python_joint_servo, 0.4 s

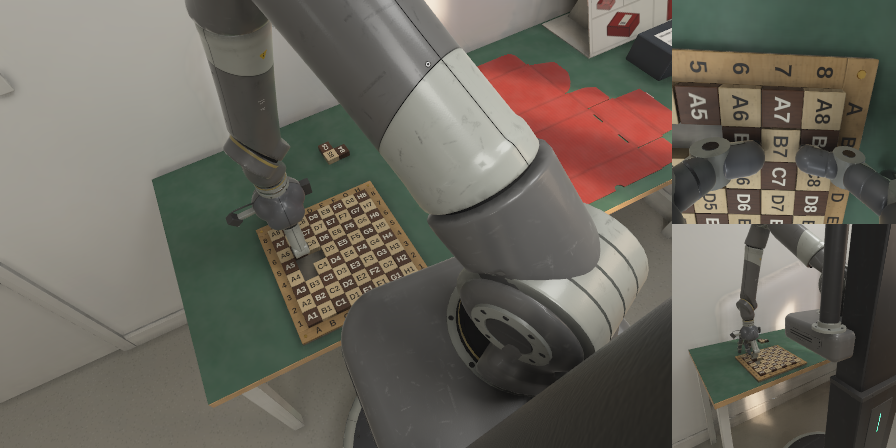R joints -28 45 -1 119 -5 18 18, 467 195 27, 1 -1 -100, 100 7 1, 22, tips 0 -26 159, 30 96 176, 0 19 161, -30 95 176. Torso joints 818. Base. Camera -39 189 775, 55 -10 -83, -34 -93 -12
arm.servo_j([-0.481, 0.781, -0.025, 2.076, -0.083, 0.322, 0.315])
arm.gripper.move(0.022)
arm.move_thumb(0.000, -0.026, 0.159)
arm.move_index(0.030, 0.096, 0.176)
arm.move_middle(0.000, 0.019, 0.161)
arm.move_ring(-0.030, 0.095, 0.176)
torso.move(0.818)
base.move(0.000, 0.000, 0.000)

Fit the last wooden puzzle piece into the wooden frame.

arm.servo_j([-0.433, 0.728, -0.021, 2.067, -0.110, 0.393, 0.259])
arm.gripper.move(0.049)
arm.move_thumb(0.000, -0.037, 0.159)
arm.move_index(0.030, 0.113, 0.166)
arm.move_middle(0.000, 0.035, 0.160)
arm.move_ring(-0.030, 0.114, 0.166)
